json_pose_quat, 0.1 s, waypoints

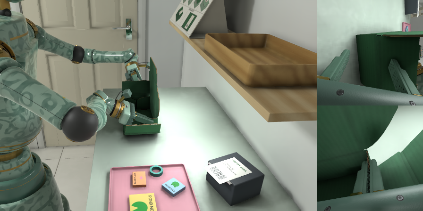R 573 -149 854, 90 -10 -42, -11 -99 0, 2. L 581 114 875, 12 -83 -54, -33 -55 77, 72. Base. Camera 373 -1041 1366, 23 87 -43, 97 -24 3
{"right": {"position": [0.573, -0.149, 0.854], "rotation": [0.029, 0.841, -0.045, 0.539], "gripper": 0.002}, "left": {"position": [0.581, 0.114, 0.875], "rotation": [0.459, 0.870, -0.119, 0.134], "gripper": 0.072}, "base": [0.000, 0.000, 0.000]}

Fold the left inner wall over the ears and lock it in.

{"right": {"position": [0.572, -0.150, 0.846], "rotation": [0.032, 0.834, -0.045, 0.548], "gripper": 0.000}, "left": {"position": [0.580, 0.078, 0.880], "rotation": [0.395, 0.901, -0.109, 0.142], "gripper": 0.060}, "base": [0.000, 0.000, -0.001]}
